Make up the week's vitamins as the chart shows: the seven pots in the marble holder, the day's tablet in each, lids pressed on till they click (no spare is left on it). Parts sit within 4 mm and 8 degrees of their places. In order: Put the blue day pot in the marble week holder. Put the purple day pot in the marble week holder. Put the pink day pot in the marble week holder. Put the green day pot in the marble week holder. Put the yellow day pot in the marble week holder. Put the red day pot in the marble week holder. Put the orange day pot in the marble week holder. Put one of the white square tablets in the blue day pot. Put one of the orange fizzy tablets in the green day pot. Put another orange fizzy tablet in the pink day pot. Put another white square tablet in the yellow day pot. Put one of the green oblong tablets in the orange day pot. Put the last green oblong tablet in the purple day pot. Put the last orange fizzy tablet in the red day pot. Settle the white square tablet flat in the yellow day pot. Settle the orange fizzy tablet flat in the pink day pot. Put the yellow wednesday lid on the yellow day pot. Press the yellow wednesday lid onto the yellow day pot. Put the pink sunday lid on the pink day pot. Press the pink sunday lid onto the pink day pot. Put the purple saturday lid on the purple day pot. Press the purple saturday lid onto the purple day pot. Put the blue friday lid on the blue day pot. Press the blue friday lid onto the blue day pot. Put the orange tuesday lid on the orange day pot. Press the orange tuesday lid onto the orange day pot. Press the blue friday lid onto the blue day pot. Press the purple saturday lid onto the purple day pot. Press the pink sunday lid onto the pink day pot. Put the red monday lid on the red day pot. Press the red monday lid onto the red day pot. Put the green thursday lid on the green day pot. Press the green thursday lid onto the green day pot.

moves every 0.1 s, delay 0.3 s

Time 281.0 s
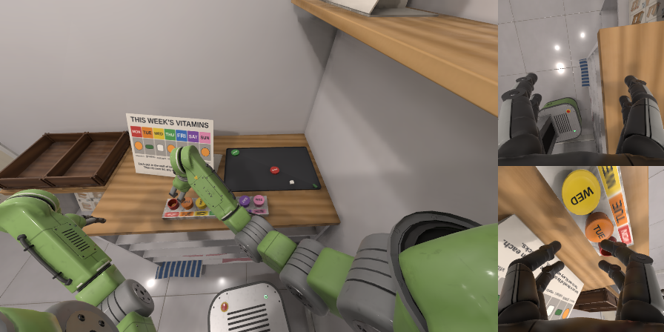C549 R433653344468593516457501410059t518463647i518537647m482537646r482463646e506627286 L360650291472596503510500599126t518574647i518426647m482426647r482574647e431624246

hold
R501499499
R501500499
R501505499
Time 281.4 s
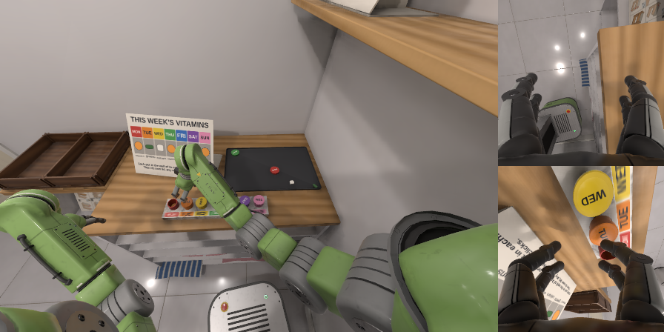C549 R434654345467593513465501406059t518463647i518537647m482537646r482463646e506627288 L360650291472596503510500599126t518574647i518426647m482426647r482574647e431623246

R501510499
R501513499
R501514499
R502516500
R502520500i500500501
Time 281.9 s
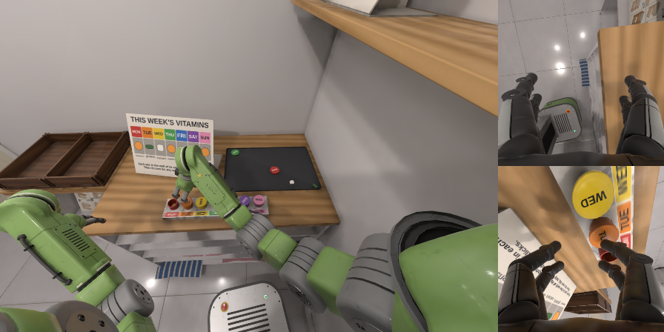C549 R434657345467593513465501406059t518463647i518537647m482537646r482463646e507627288 L360650291472596503510500599126t518574647i518426647m482426647r482574647e431623246

R502521500
R503523500i500501503
R503523501
Ri500502506
